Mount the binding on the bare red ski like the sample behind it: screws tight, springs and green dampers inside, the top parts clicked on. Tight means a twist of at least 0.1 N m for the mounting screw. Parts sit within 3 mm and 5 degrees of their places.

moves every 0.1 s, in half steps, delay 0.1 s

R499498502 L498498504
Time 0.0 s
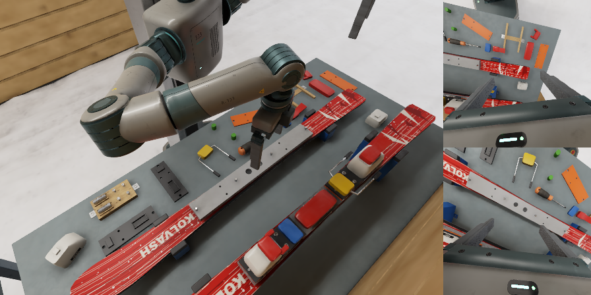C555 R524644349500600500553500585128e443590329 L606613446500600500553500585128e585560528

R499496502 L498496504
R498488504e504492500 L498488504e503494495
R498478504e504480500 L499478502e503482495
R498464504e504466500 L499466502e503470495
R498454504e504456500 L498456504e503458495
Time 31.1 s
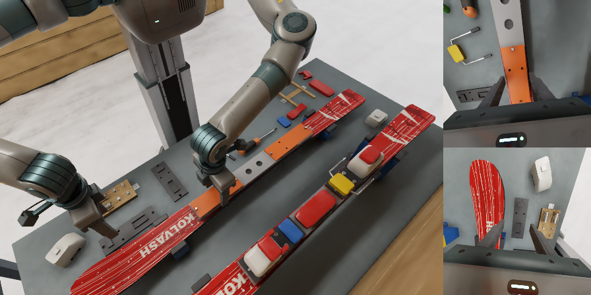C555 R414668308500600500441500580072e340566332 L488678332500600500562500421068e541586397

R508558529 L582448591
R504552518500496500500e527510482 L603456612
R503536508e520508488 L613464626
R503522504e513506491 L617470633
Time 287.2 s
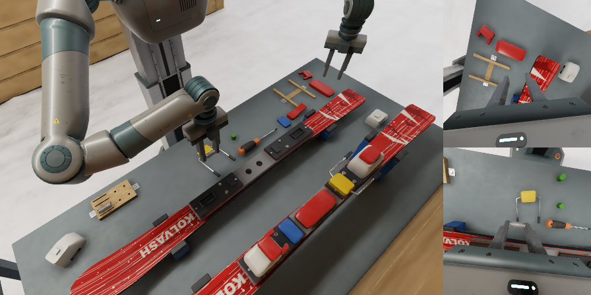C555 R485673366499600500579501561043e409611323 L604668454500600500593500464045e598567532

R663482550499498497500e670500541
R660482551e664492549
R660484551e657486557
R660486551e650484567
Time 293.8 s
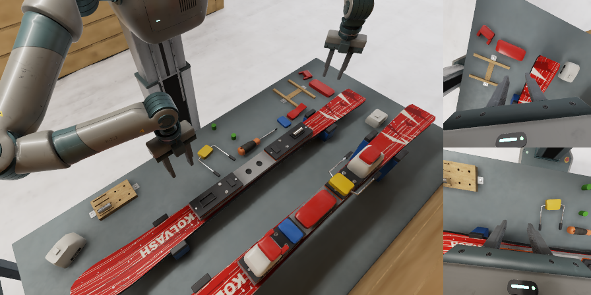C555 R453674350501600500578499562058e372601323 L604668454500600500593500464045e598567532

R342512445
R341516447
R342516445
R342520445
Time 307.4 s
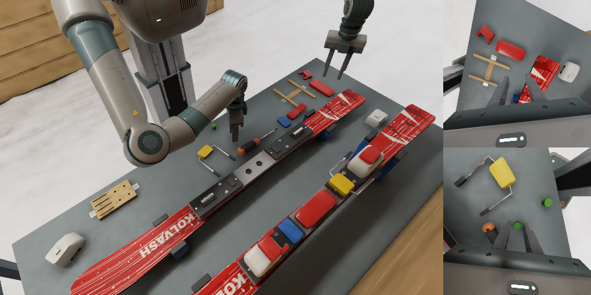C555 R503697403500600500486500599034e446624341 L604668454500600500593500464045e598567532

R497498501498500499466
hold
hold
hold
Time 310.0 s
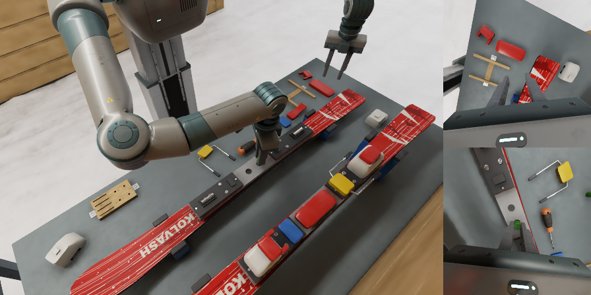C555 R524675360500600500483500599018e445601326 L604668454500600500593500464045e598567532

R497502501
R497508501
R497510501
R496510500
R497506501
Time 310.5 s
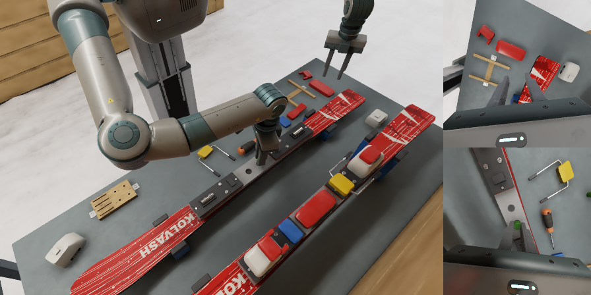C555 R524677360500600500483500599018e445602327 L604668454500600500593500464045e598567532

R497506501
R497502501
hold
hold
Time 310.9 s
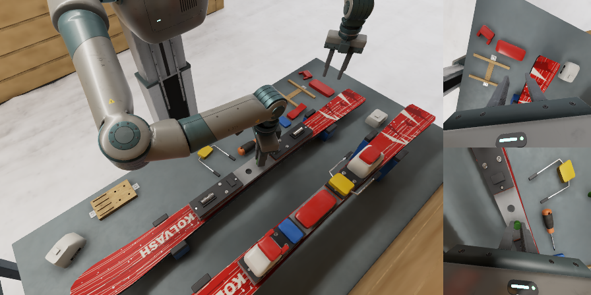C555 R523678360500600500483500599018e445602327 L604668454500600500593500464045e598567532

R498504499
R498510499
R497514501
R497514501
hold
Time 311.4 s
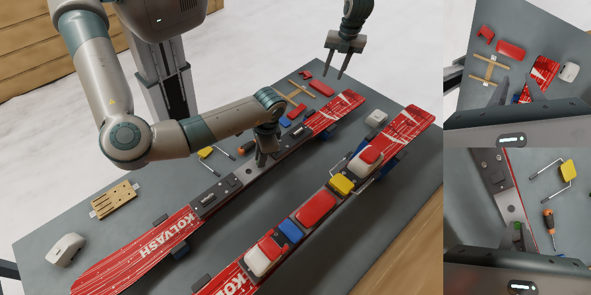C555 R524679360500600500483500599018e445603327 L604668454500600500593500464045e598567532

hold
hold
R496502500500498500516 L497498501
hold
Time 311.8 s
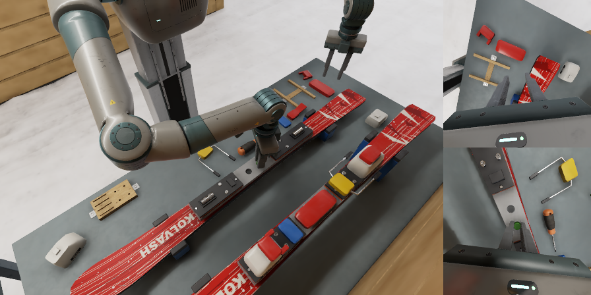C555 R524680360500600500483500599021e445604328 L604668454500600500593500464045e598567532

hold
hold
R497488501
R497470501e507480495
R484460519500492500500
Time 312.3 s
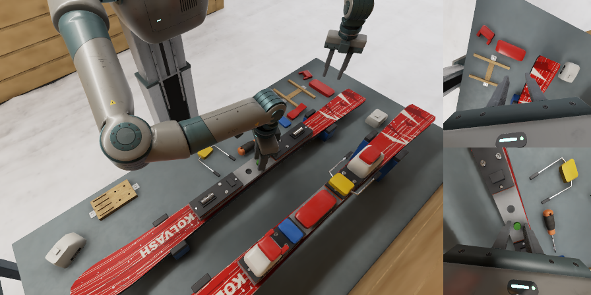C555 R523680360500600500483500598034e445604327 L604668454500600500593500464045e598567532

R461464552500476500500
R433478589500456500500
R412490617500442500500
R399502635500434500500
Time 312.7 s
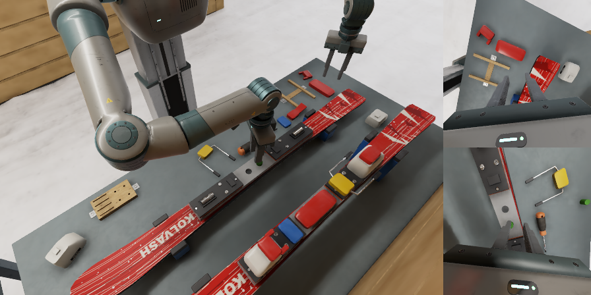C555 R517675369500600500468500595034e443601326 L604668454500600500593500464045e598567532

R393510641500430500500e507520513
R392518643501428503500
R391524642501428503500
R395532638501432503500
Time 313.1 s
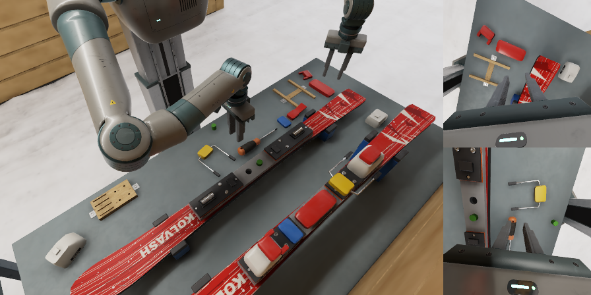C555 R502676389501600499438501578034e444604327 L604668454500600500593500464045e598567532

R402538628502436501500
R419544607502444501500
R440550579502454501500
R462546548502468501500
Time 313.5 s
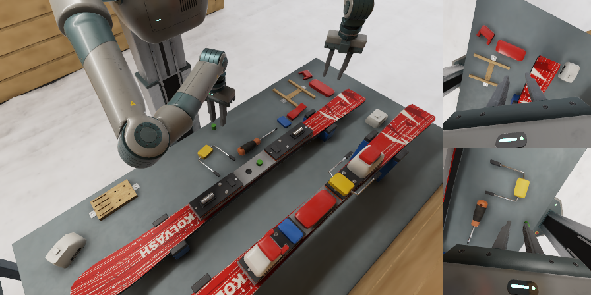C555 R486683412500600499412501547034e451614336 L604668454500600500593500464045e598567532

R479534523
R491520509
R496510503500498500500
R497504501
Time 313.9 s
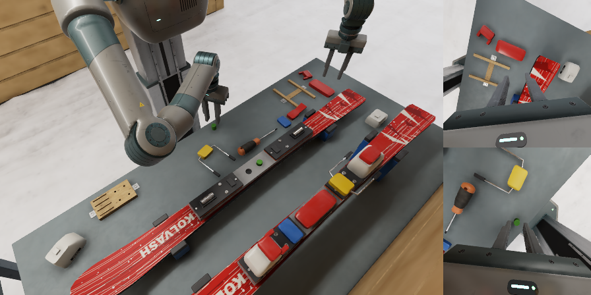C555 R482689416500600500407500537034e451617338 L604668454500600500593500464045e598567532

hold
R497500501
hold
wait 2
R500510500
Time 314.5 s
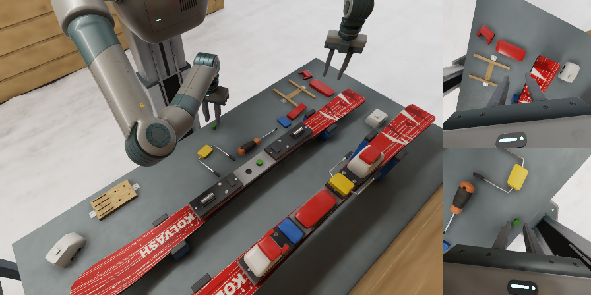C555 R482690416500600500407500537034e451617338 L604668454500600500593500464045e598567532

R499522502
R499534502
R497540501
R498534499
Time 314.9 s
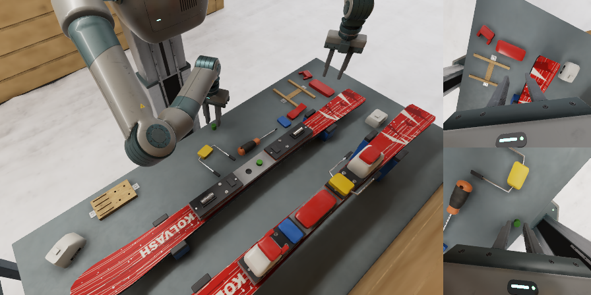C555 R483694417500600500407500537034e450619339 L604668454500600500593500464045e598567532

R497522501
hold
R497504501
hold
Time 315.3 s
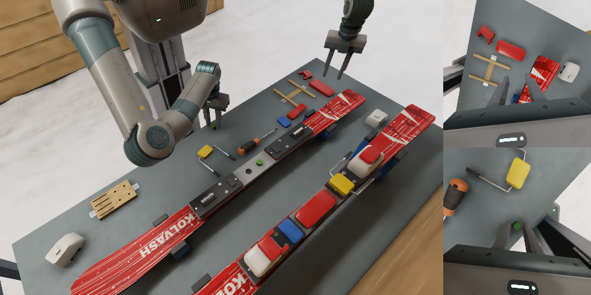C555 R483697417500600500407500537034e449621340 L604668454500600500593500464045e598567532

hold
hold
R498498499500500500466
hold
hold
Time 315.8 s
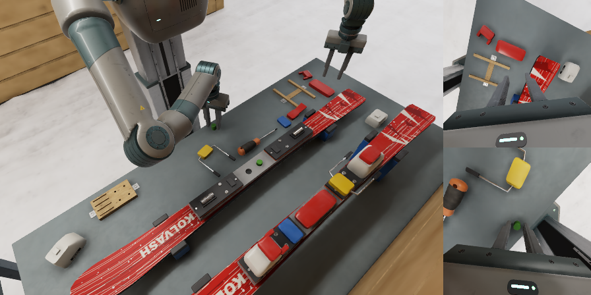C555 R483697417500600500407500537019e449621340 L604668454500600500593500464045e598567532

hold
R497498501
R497492501
R499480497
R508458479
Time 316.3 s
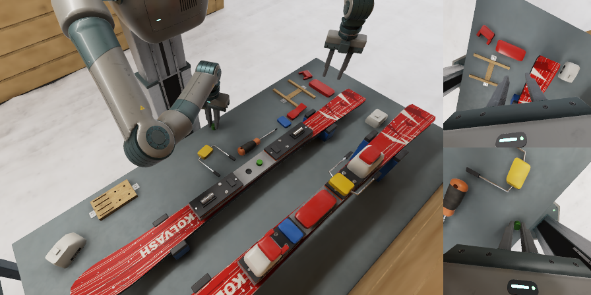C555 R483697416500600500407500537019e449621340 L604668454500600500593500464045e598567532

R521438454
R536428420e493414443
R549428395500498500500
R558434377
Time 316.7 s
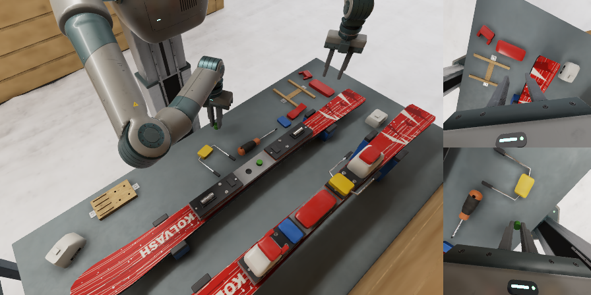C555 R487687408500600500407500537019e449613335 L604668454500600500593500464045e598567532

R562440368
R564448364
R565454362
R566460361
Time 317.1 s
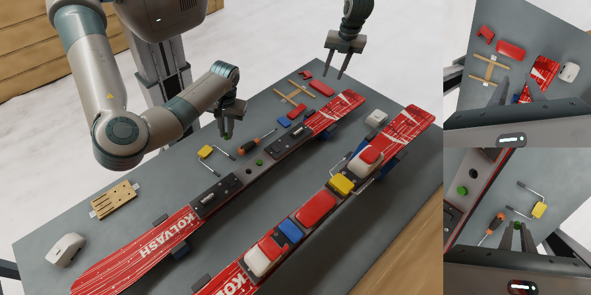C555 R497678386500600500407500536019e443597324 L604668454500600500593500464045e598566532

R566464361499498497500
R562472368
R556482380
R543496405
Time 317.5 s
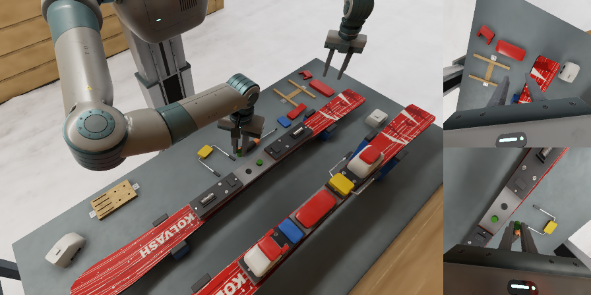C555 R508673364500600500406500535019e438588319 L604668454500600500593500464045e598566532

R532508431
R518512460
R507512481
R501508494
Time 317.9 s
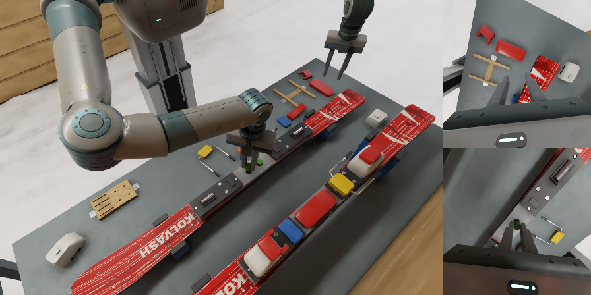C555 R514674353500600500406500535019e438586319 L604668454500600500593500464045e598566532

R498506499
R497504501
hold
hold
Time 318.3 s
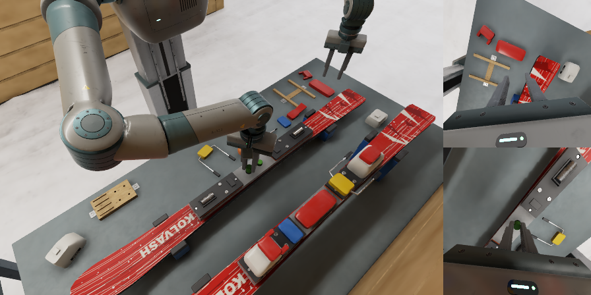C555 R514675352501600500406501535019e438587319 L604668454500600500593500464045e598566532

hold
R496500503
R496502503
R496506503
R497506501
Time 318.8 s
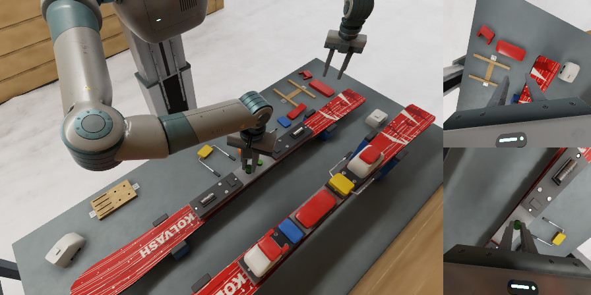C555 R514676352501600500406501535019e438587319 L604668454500600500593500464045e598566532

R497508501
R497508501
R497508501
hold
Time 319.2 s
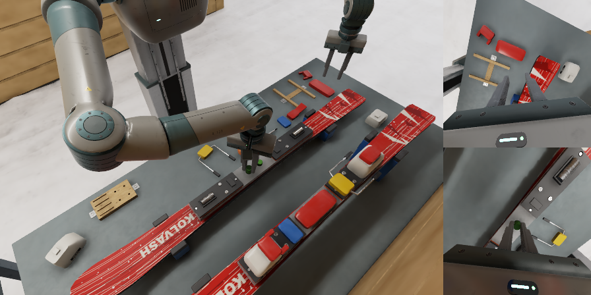C555 R514677352500600500406501535019e438588319 L604668454500600500593500464045e598566532

R497504501
hold
R497500501502500501500
hold
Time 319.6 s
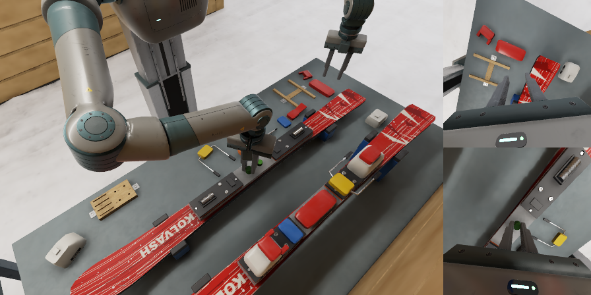C555 R514678352500600500406500535019e438589320 L604668454500600500593500464045e598566532

hold
hold
R497504501
R497508501e508498502
R497514501e505504503
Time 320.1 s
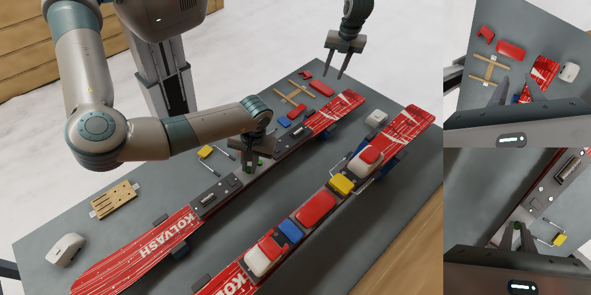C555 R514678352500600500406500535019e438589320 L604668454500600500593500464045e598566532

R497512501
R497510501
hold
hold
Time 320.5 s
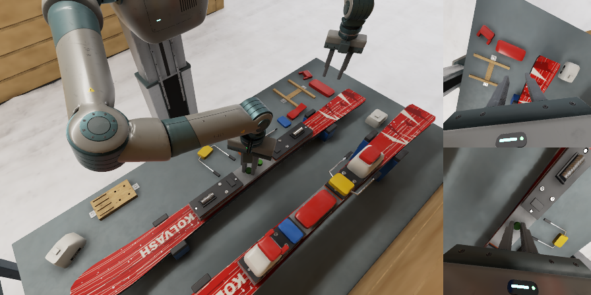C555 R514680352500600500406500535019e439589320 L604668454500600500593500464045e598566532

hold
R497502501500500500511 L498498499500500500525
hold
hold
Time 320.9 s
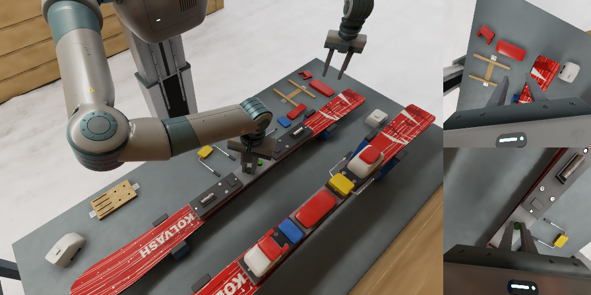C555 R514680352500600500406500535019e439589320 L604668454500600500593500464070e598567532

hold
hold
hold
R498498499 L494496499
R498482499 L477492488500508500500
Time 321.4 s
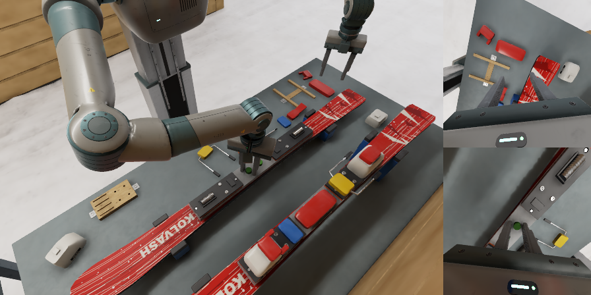C555 R514680353500600500406500535030e439589320 L604668454500600500593500464070e598567532

R493462496 L454490472500516500500
R468444484 L421498449500528500500e521504441
R436440468 L392510430500536500500e529508412
R399444447 L372524416500544500500e532518382
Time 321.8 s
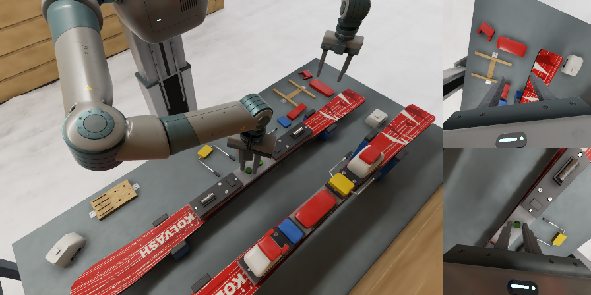C555 R513676352500600500406500535030e437587319 L598667450500600500590500457070e599567529

R375452433 L364534409500546500500e531526363
R359462425 L363548411500548500500e524538351
R353468422 L369558414500548500500e514550344
R353474424500502500500 L381570425499546502500e503556352
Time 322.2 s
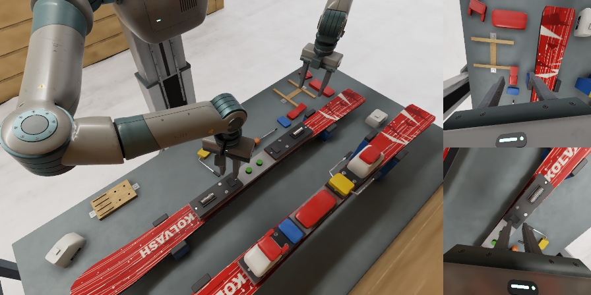C555 R492667340500600500406500535030e410578312 L574674434500600500574500433070e605572501

R353476422 L398576435499542502500
R352478421499502502500 L427576454499534502500
R351482423 L454568472498526499500
R351484423e352470531 L477548488498516499500
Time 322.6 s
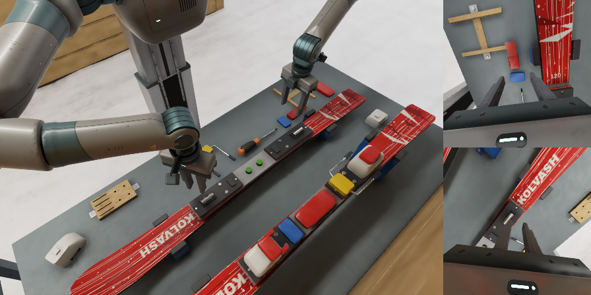C555 R468663327501600500407501536030e383574313 L559686423500600501557501418070e604582483

R351486423e357472540 L490530497
R352486421500502500500e367474547 L497514501
R353488422e373476552 L499508502
R352490421
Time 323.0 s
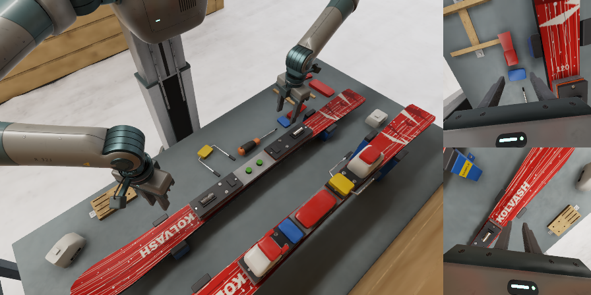C555 R446661315500600500407500536030e364570319 L557692422500600500553500415070e603584481

R353492422499502502500 L501502503
R352494421
R352498421
R351502423
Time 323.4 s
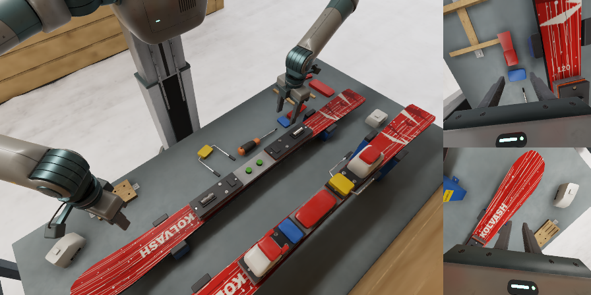C555 R419660300500600500407500537030e341567331 L557692422500600500553500415070e603585481

R355504423
R364510427
R376516435499502502500
R402522451
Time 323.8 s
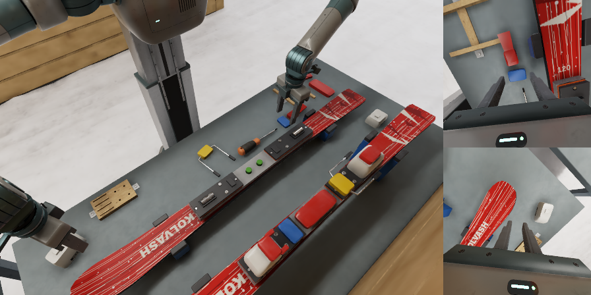C555 R395662287500600501407500538030e332566339 L557692422500600500553500415070e603585481

R429526464
R461524480
R481518493
R496512500
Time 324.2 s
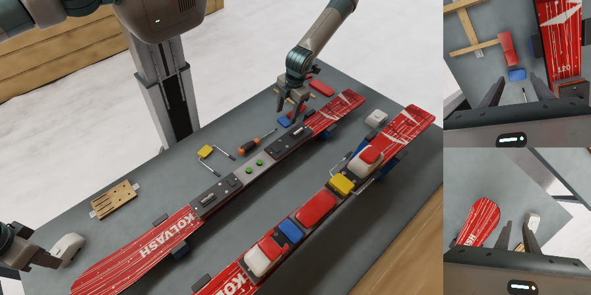C555 R384666281500600501408500538030e331567340 L557692422500600500553500415070e603585481

R499506502
L499498502
hold
hold
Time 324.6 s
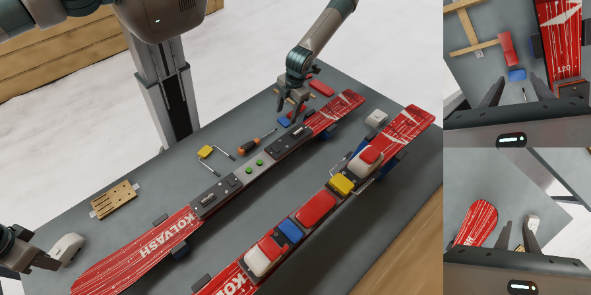C555 R383668281500600500408499538030e331567340 L557692422500600500553500415070e603585481

hold
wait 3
R503496504 L502500505
R504496506
hold
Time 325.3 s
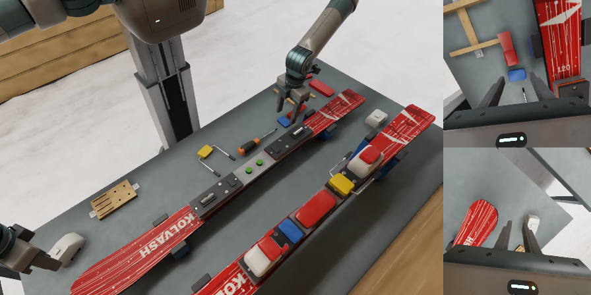C555 R383668281500600500408499538030e331567340 L557692422500600500553500415070e603585481

hold
R501496503
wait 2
L499510502499496502500
L498522499499492502500
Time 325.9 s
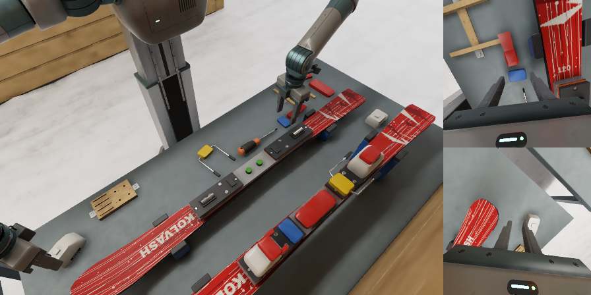C555 R384668281500600500408499538030e331567340 L557692423500600500553500415070e603585482

L497536501
L499540502
L499534502
L499522502
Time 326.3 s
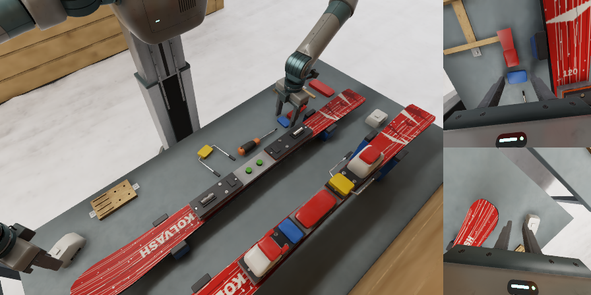C555 R384668281500600500408499538030e331567340 L557699422499600500555500417070e602589481

hold
L501506503
hold
hold
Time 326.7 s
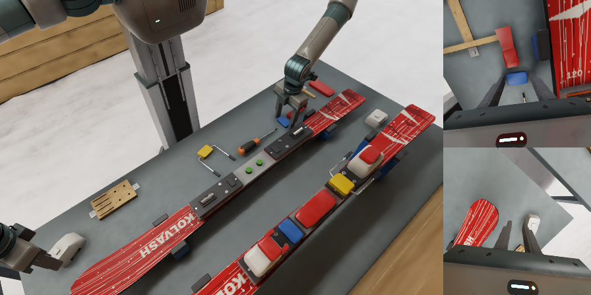C555 R384667281500600500408499538030e331567340 L557700422499600500556500417070e602590480

hold
L501498503500500500460
L501498503500500500460
L501498503500498500460
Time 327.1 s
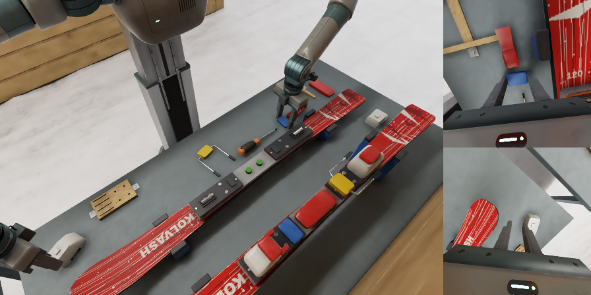C555 R384668281500600500408499538030e331567340 L557700422499600500556500417055e602590480

L499498502500498500490
L499498502500500500490
L499492502500500500490
L499478502
L494444495e507466495
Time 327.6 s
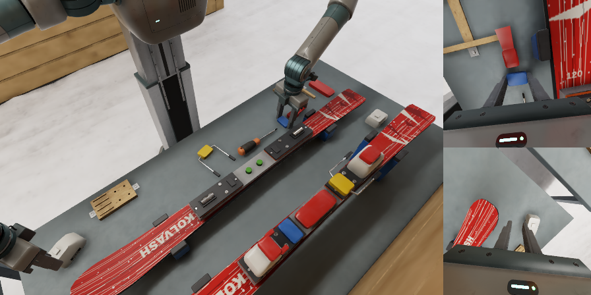C555 R384668281500600500408499538030e331567340 L557700422500600500556500417054e602589480

L487410482e510450485
L467388454500498500500e505444454
L448382429e497448420
L429394401501496498500e484458380
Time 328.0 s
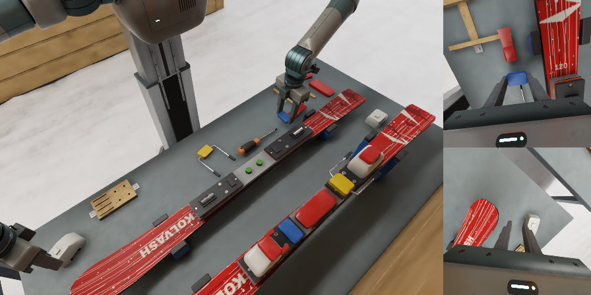C555 R384667282499600500408499538030e331567340 L554686418500600500557500418054e603581475

L416412386e471466358
L409432374500496500500
L405446367
L402460366
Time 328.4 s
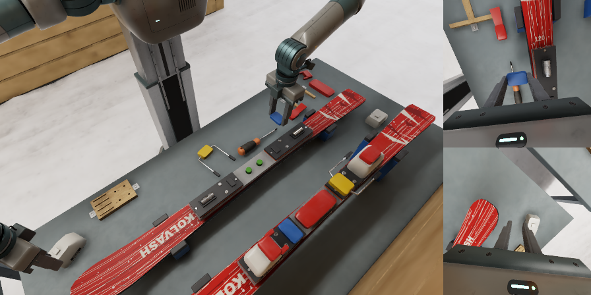C555 R384668281499600500408499538030e331567340 L540672398500600500558500419054e597577451

R500496504 L400470365499498502500
L401480363500496500500e411500357
L399488362
L400496360498496499500
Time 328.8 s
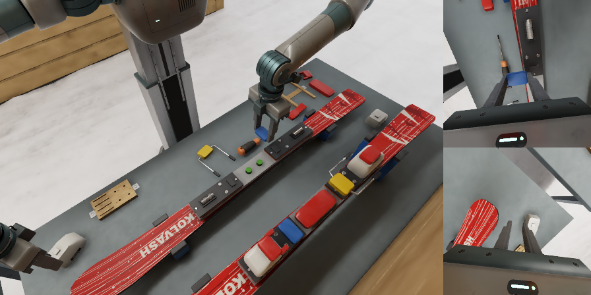C555 R384668281499600500408499538030e331567340 L526667378500600501559501419054e587577433

L399502362
L406510370
L414516381496498500500e385522409
L433524406
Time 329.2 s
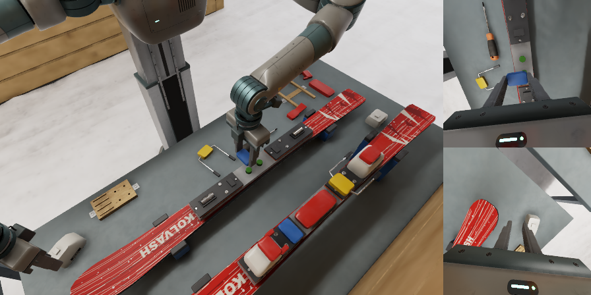C555 R384668281499600500408499538030e331567340 L507668352500600502561501421054e563580408

L451528433496498500500
L474524462
L490518484
L499512497
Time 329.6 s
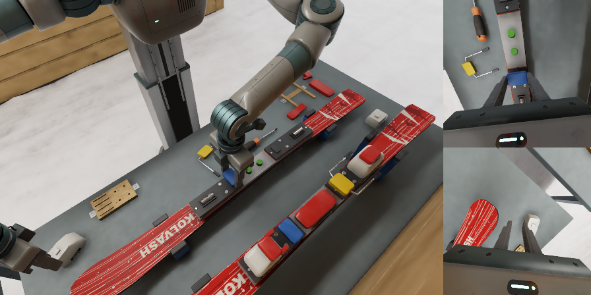C555 R384668281500600500408499538030e331567340 L499672341500600501561500421054e555583403

L501508503
hold
hold
hold
